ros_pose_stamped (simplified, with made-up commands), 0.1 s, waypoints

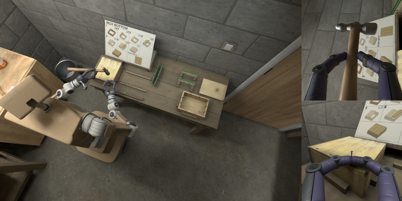R 425 -68 82, 82 57 0, 57 -82 0, 0, tips 0 -7 130, 0 5 131. L 401 -18 257, 77 -60 20, 11 -17 -98, 15, tips 0 17 145, 0 -14 146. Base. Camera -16 -629 1385, 29 12 -95, 35 -94 -1
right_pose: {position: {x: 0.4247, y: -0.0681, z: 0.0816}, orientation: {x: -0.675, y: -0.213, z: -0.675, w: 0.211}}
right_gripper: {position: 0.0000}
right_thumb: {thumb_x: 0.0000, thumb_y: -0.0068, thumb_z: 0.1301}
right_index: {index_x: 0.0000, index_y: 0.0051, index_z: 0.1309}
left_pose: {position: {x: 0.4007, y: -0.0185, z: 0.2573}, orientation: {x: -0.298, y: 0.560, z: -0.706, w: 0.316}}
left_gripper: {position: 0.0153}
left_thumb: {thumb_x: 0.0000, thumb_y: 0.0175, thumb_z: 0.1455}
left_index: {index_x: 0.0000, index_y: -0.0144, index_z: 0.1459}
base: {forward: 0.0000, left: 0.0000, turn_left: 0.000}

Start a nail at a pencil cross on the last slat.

right_pose: {position: {x: 0.4248, y: -0.0689, z: 0.0814}, orientation: {x: -0.673, y: -0.213, z: -0.676, w: 0.211}}
right_thumb: {thumb_x: 0.0000, thumb_y: -0.0049, thumb_z: 0.1281}
right_index: {index_x: 0.0000, index_y: 0.0005, index_z: 0.1281}
left_pose: {position: {x: 0.4005, y: -0.0183, z: 0.2580}, orientation: {x: -0.298, y: 0.562, z: -0.704, w: 0.317}}
left_gripper: {position: 0.0000}
left_thumb: {thumb_x: 0.0000, thumb_y: -0.0110, thumb_z: 0.1305}
left_index: {index_x: 0.0000, index_y: 0.0233, index_z: 0.1220}
base: {forward: 0.0000, left: 0.0001, turn_left: 0.000}
